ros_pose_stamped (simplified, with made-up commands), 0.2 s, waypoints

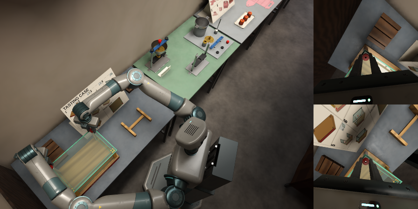R 642 31 184, 0 0 -100, -99 -12 0, 26. L 754 309 185, 0 0 -100, 37 -93 0, 25. Base. Camera 175 399 1437, 11 -47 -87, -94 -33 6
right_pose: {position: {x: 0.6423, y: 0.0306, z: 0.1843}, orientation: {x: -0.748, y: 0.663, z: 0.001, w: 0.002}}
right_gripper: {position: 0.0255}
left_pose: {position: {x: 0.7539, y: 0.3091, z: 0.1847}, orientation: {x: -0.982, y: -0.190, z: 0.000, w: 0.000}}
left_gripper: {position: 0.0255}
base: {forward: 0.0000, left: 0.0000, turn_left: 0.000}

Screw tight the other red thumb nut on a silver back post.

right_pose: {position: {x: 0.6418, y: 0.0304, z: 0.1834}, orientation: {x: -0.511, y: 0.860, z: 0.000, w: 0.001}}
right_gripper: {position: 0.0000}
left_pose: {position: {x: 0.7542, y: 0.3096, z: 0.1843}, orientation: {x: -0.993, y: 0.118, z: 0.000, w: 0.000}}
left_gripper: {position: 0.0000}
